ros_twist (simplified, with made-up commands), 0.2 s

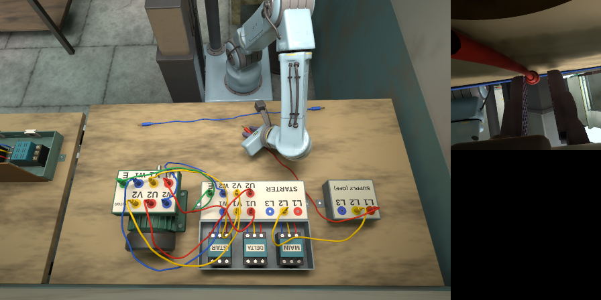R 70 -355 16, -50 56 -67, -75 -66 0, 20. Base. Camera 13 -753 779, -3 40 -92, 100 -1 -4

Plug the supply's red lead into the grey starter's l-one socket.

twist: {linear: {x: 0.001, y: 0.002, z: -0.012}, angular: {x: 0.00, y: 0.00, z: 0.00}}
gripper: {position: 0.020}
cmd_vel: {linear: {x: 0.000, y: 0.000}, angular: {z: 0.00}}
